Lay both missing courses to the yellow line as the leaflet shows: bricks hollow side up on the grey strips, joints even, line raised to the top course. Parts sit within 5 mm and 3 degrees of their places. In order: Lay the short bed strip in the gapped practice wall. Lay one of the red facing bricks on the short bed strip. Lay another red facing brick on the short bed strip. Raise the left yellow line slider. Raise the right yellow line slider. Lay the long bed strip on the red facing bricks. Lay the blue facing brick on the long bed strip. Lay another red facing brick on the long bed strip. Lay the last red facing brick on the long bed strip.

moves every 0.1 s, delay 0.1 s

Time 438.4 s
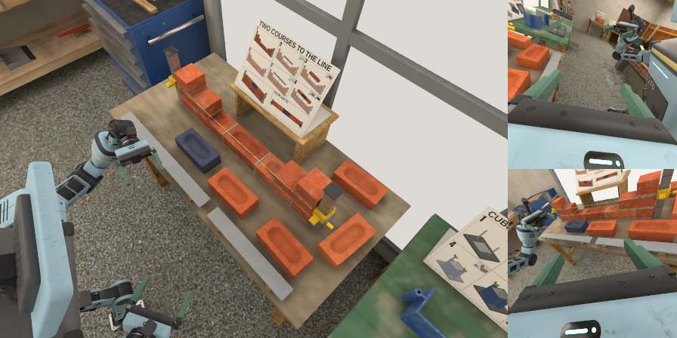C559 R440718289524535591594513470110e438759192 L404730380550517415416487448110e326774405

hold
R505501499499500500500
R513502498498501500500
R525503497496502500500
R537505495493502501500
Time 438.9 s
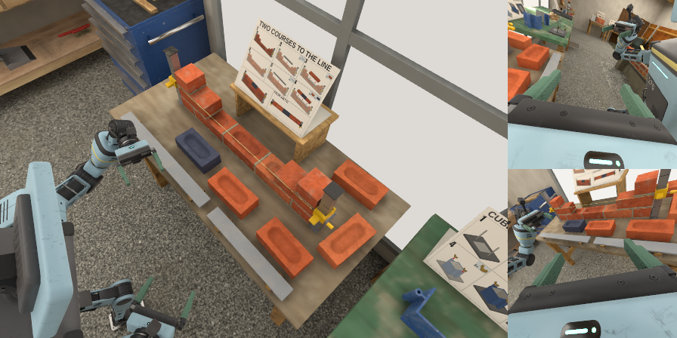C559 R443719288525537590594513469110e438759191 L404730380550517415416487448110e326774405

R542507491490502501500
R542510486488503501500
R533514479486504501500
R520518471485505501500
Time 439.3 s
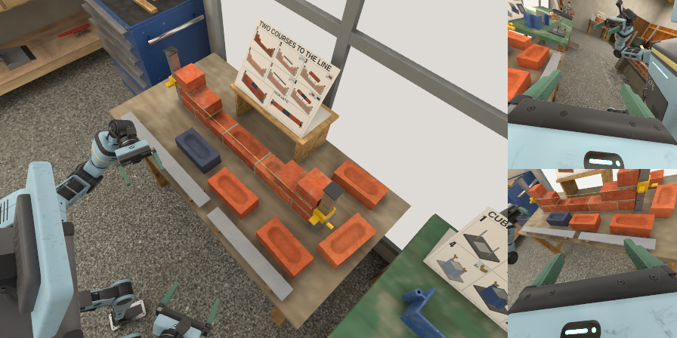C559 R461723283527550582593509464110e439754189 L404730380550517415416487448110e326774405

R508519465485505500500
R498519460486504501500
R494515463489503501500
R493510473492502501500
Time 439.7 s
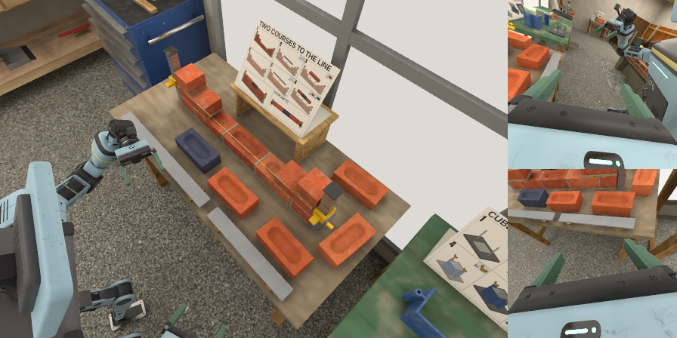C559 R462731266531568567590502456110e434749176 L404730380550517415416487448110e326774405

R495505485495501500500
hold
hold
R500500500
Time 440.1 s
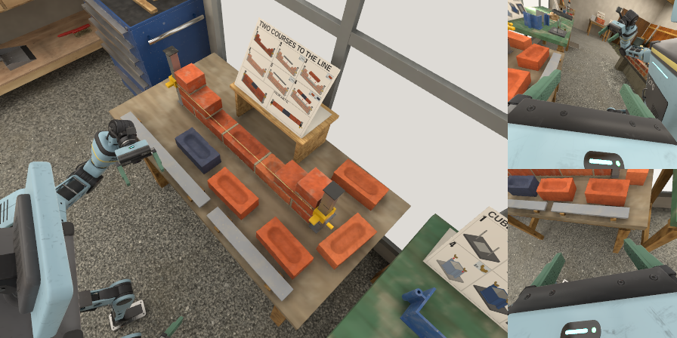C559 R461732263532570563589500455110e433747173 L404730380550517415416487448110e326774405

R500497500 L500497500e497496502
R500491500e499490499 L499491500e493486504
R500483500e498481498 L499483500e490476505
R499476499e498475498 L499477500500500499500e491470505
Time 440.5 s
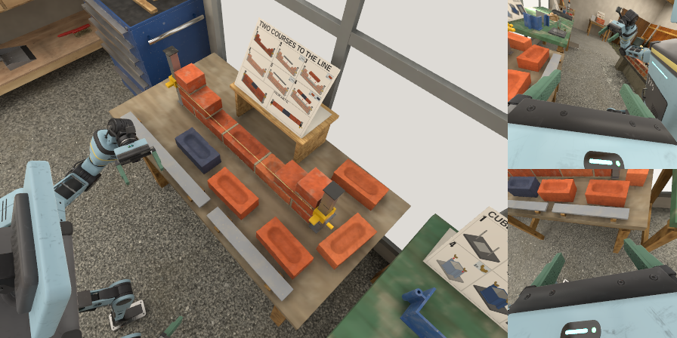C559 R461730263532570564589500455110e433746173 L404727380550517415416487448110e325772406

R499472500e500473500 L500472500e493468506
R500474500e500474500 L500474500e495470505
R501477500e499476499 L500477500e496473504
R500480500e498479499 L500481500e496476502
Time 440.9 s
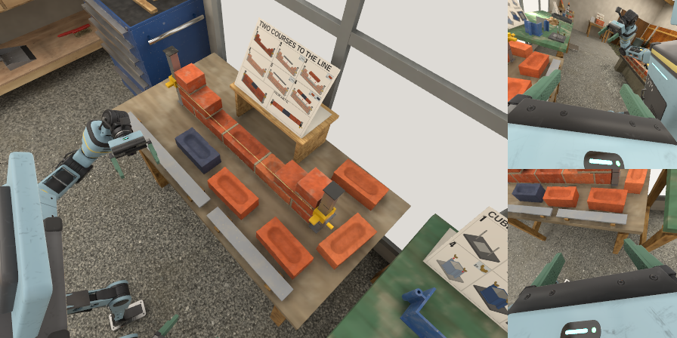C559 R461718262532570564590500455110e433734173 L404716380550517415415488448110e322759409

R500480500e498479499 L500480500e496476502
R500481500e497480499 L500481500e496476502
R500483500e496480498 L500483500e495476501
R501489500e493482496 L501488500e493478499
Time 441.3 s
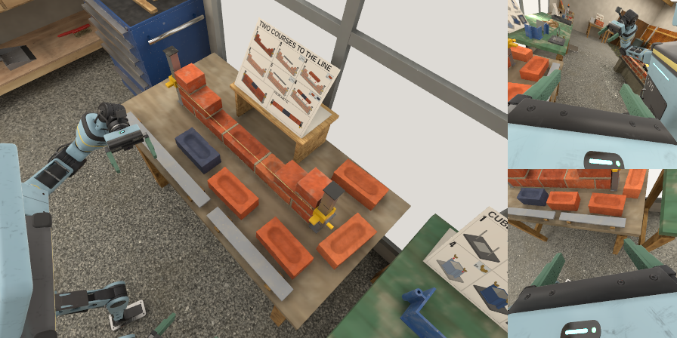C559 R461710262532570564590500455110e432725173 L404707380550517415415488448110e320748410

R501496500e495490496 L501496501500500501500e494486500
hold
hold
R500498500
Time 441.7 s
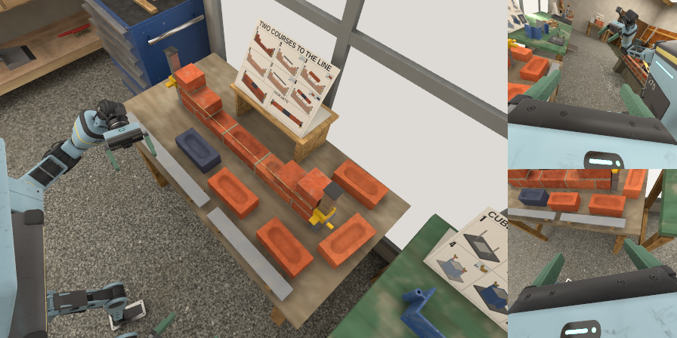C559 R461708262532571563589500455110e430721171 L405706381550517415416487448110e318742410

hold
hold
B506500504
B516501511
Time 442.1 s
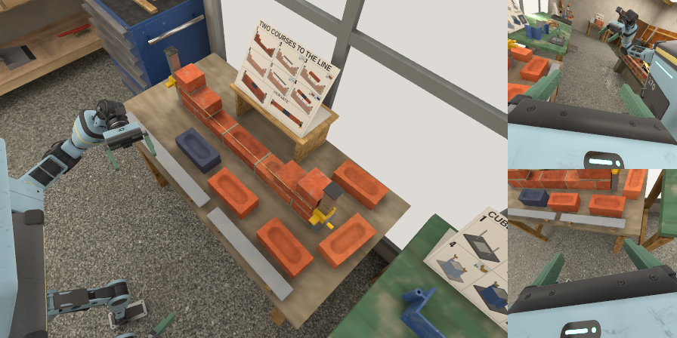C559 R461708262532570564590500455110e430721171 L404706381550517415416487448110e318742410

B528503518
B539504525
B548504531
B556505537
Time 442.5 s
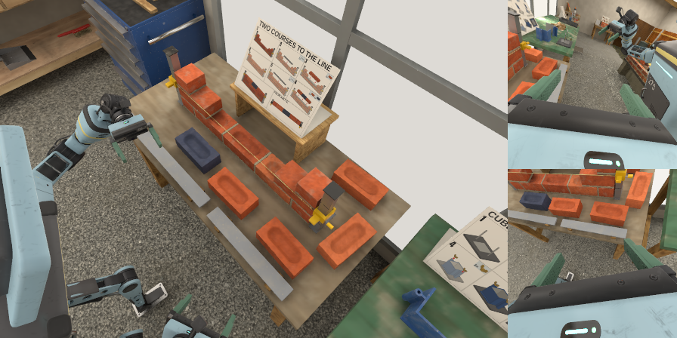C559 R473708276528570565592500461110e444721181 L409705391555517418419487443110e321742414

B562506540
B565507542
B566508543
B565508544
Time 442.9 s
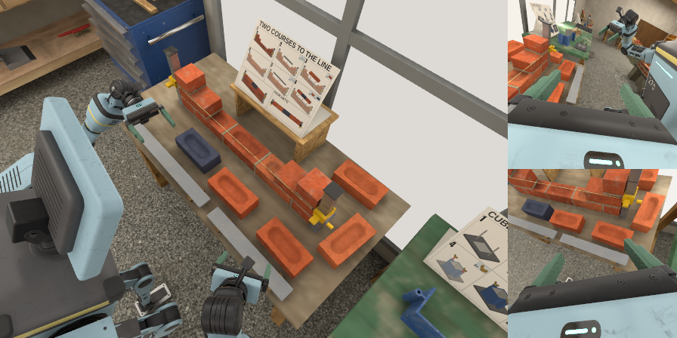C559 R498708311519570569597500474110e486721216 L420706416566517426427487432110e329742427

B563507542
B558506539
B552505534
B543504528
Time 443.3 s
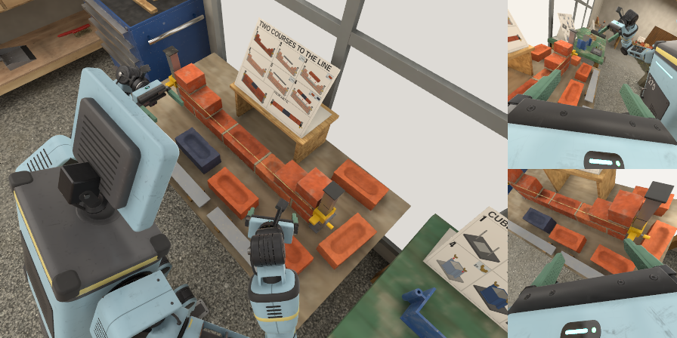C559 R514708340511571570599500484110e508721240 L425706435573517434435487425110e332742436

B533503522
B522502515
B511501507
hold
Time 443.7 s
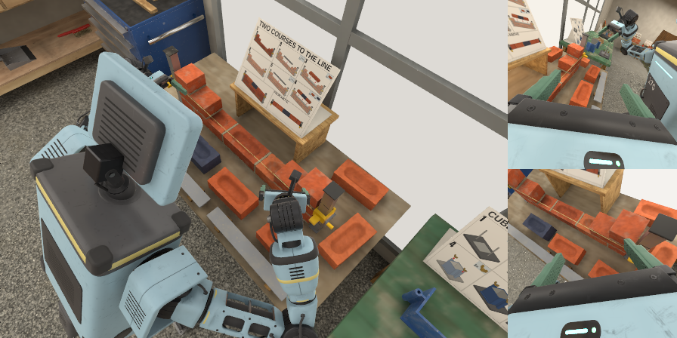C559 R521708357507571570600500490110e525721260 L427706447577517438440487421110e335742443

hold
hold
hold
hold
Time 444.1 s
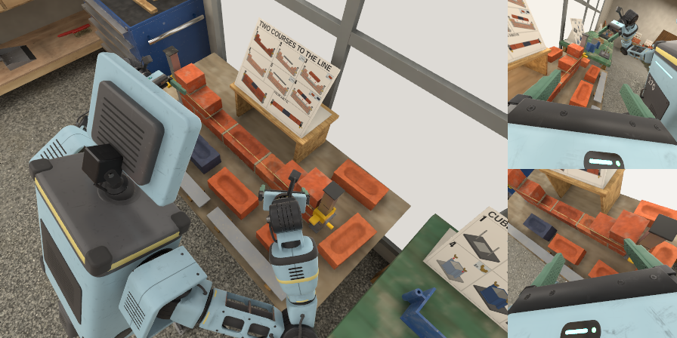C559 R521708356507570571600500490110e524721260 L426705446577517438439487421110e335742443

hold
hold
L504505492501500501500
L510511483502501502500
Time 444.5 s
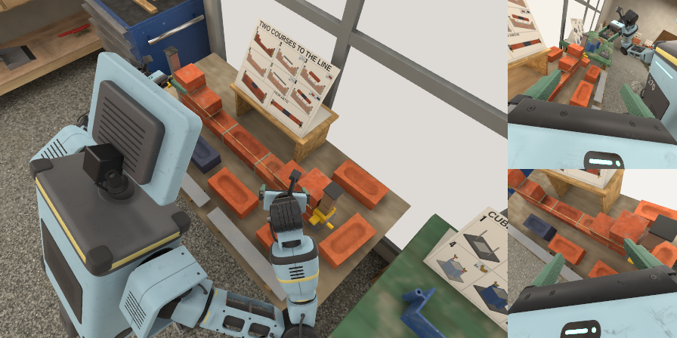C559 R521708356507570571600500490110e524721260 L426706446577517438440487421110e335742443

L517518471504502503500
L522523463505503503495
L524526458506503503500
L525527457506502504490
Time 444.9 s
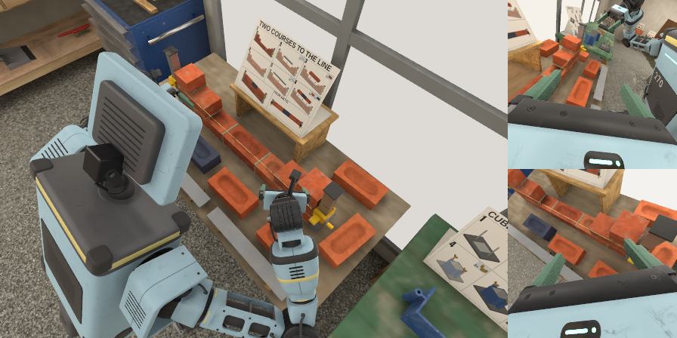C559 R521708356507570571600500490110e525721260 L434714433574524437437489423105e336745442

L525527457506502504500
L525526457506503504493
L525526458505503504500
L525526458505502504494
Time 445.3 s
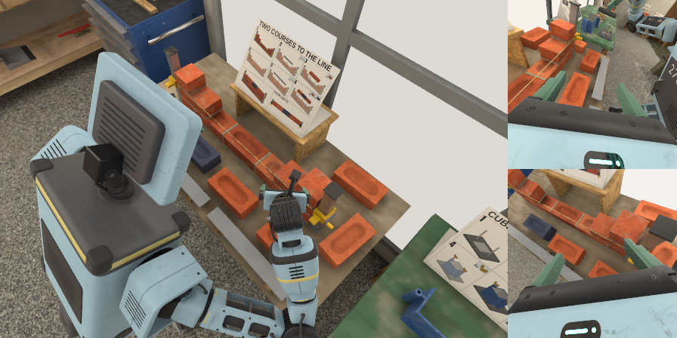C559 R521708356507570571600500490110e525721260 L446727412569535437435492425092e343749441

L525527458506502504500
L525527457506503504496
L525527457506503504500e537516493
L525527457506502504500e539517490
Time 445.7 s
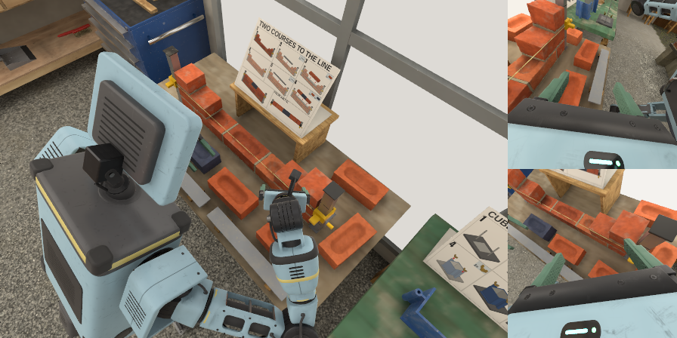C559 R521708356507570571600500490110e525721260 L455738396565543437432494427082e352753441

L524527457506502504500e539516487
L524527458506502505500
L524528459506502505500
L524528459506503504500
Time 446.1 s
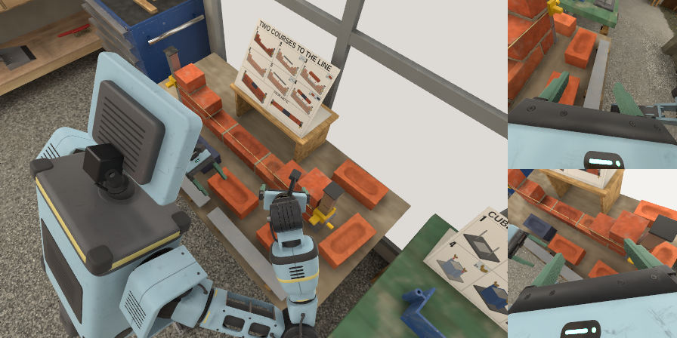C559 R521708356507570571600500490110e525721260 L465750377560553439430496428082e369760435

L524528458506503504500
L524527458506502504500
L524527458507502505500
L524527459506503504500
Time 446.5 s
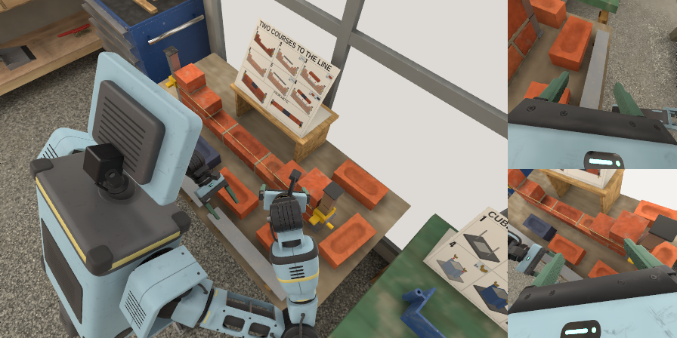C559 R521708356507570571600500490110e525721260 L475762359554561442428498431082e385765425

L524527459506503504500
L522526461506502504500
L517520469505501503500
L512514479503501502500
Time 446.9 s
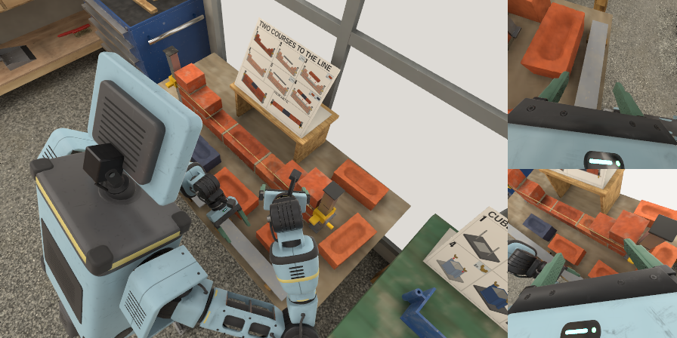C559 R521708356507570571600500490110e525721260 L485774341547570446425500434082e402766410

L506507490
L502502497
hold
hold
L502510499
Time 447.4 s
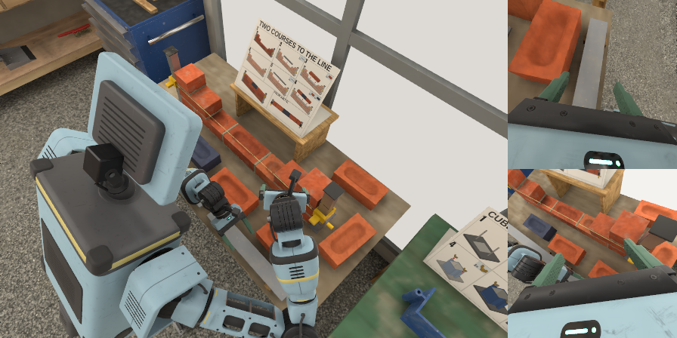C559 R521708356507570571600500490110e525721260 L487776338546571447424500435082e404766408

L505521497500500501496
L508532494
L509537493499499501496
L507532493
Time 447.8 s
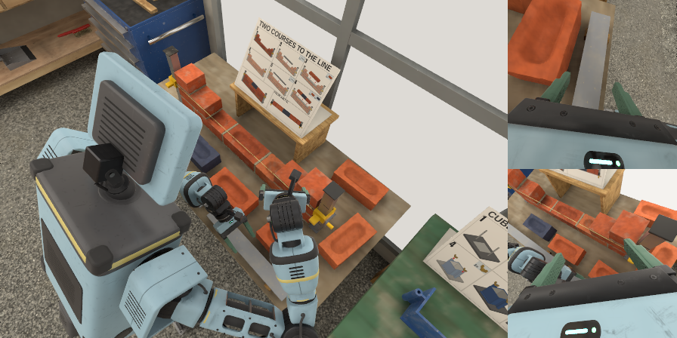C559 R521708356507570571600500490110e525721260 L489786336545571447425499434075e403768405

L504523495500500500500
L502511498
L501504500
hold
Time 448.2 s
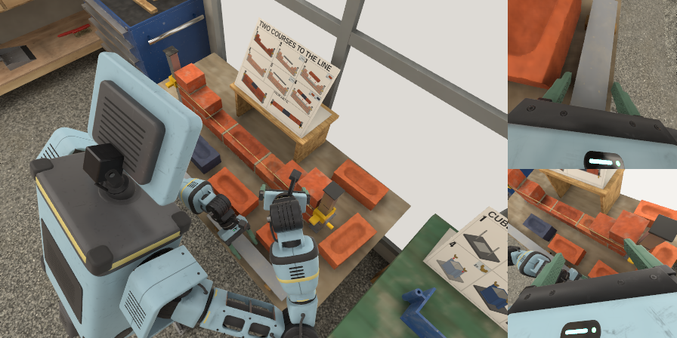C559 R521708356507570571600500490110e525721260 L491794334545571446425498434075e402769403

L500500500500500500473
hold
hold
hold
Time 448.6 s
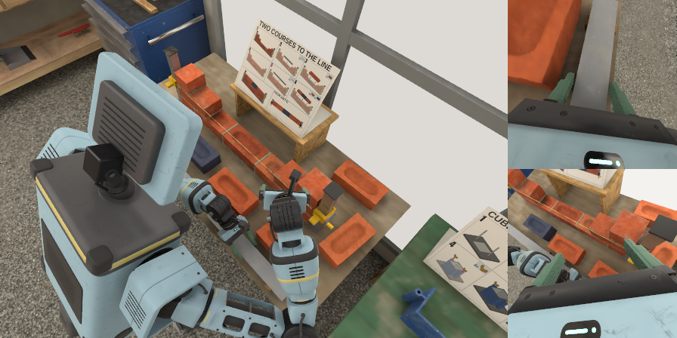C559 R521708356507570571600500490110e525721260 L491794334545571446425498434060e402769403

hold
hold
L500491500
L500480501
L499466506
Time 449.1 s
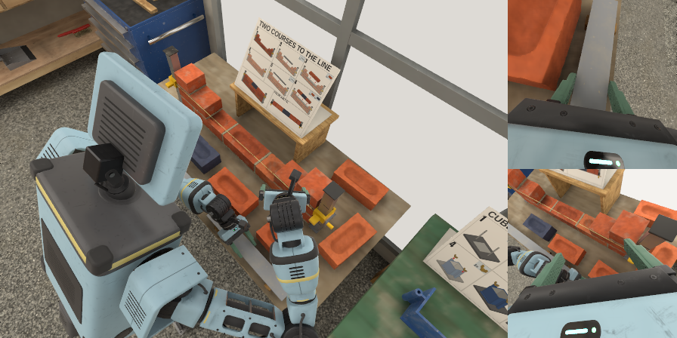C559 R521708356507570571600500490110e525721260 L491793335545571446425498434059e402769403

L496457514
L493458525
L491464534
L489472541
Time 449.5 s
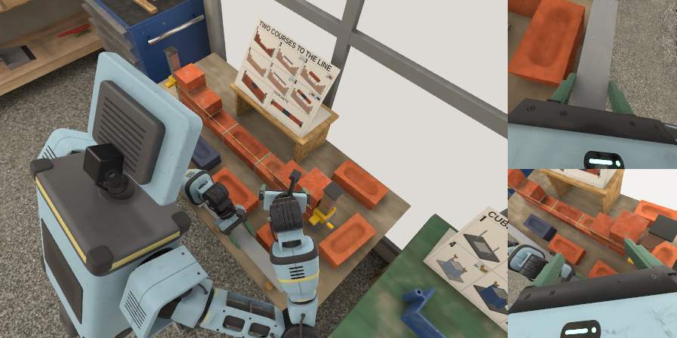C559 R521708356507570571600500490110e525721260 L489777340545571447425499434059e405765409

L488479546e484492528
L488484549
L489486550
L489488550
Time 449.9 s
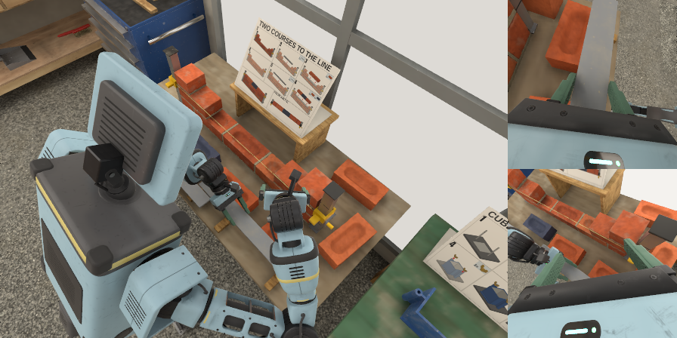C559 R521708356507570571600500490110e524721260 L485767359545571446425499434059e399761421

L490489551
L491490551
L491491551
L491493551
